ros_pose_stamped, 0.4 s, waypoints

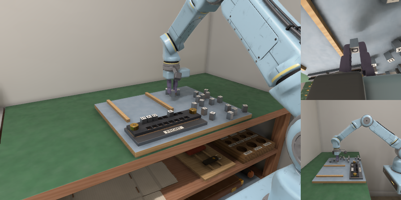R 649 -96 71, 0 0 -100, -13 -99 0, 15. Camera -37 391 363, 81 -46 -37, -50 -87 0
pose: {position: {x: 0.6492, y: -0.0955, z: 0.0713}, orientation: {x: 0.998, y: -0.064, z: 0.001, w: 0.002}}
gripper: {position: 0.0149}

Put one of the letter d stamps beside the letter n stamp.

pose: {position: {x: 0.5744, y: -0.0269, z: 0.0934}, orientation: {x: 0.945, y: 0.327, z: 0.002, w: 0.001}}
gripper: {position: 0.0092}
